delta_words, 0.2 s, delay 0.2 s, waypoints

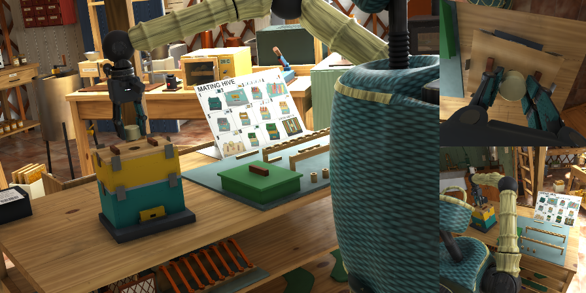R -287 384 1565, 0 100 0, -90 0 -43, 45. Base. Camera 654, -3 28 96, 99 10 0

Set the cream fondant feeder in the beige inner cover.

R right 2 down 22 close 6 B500500500
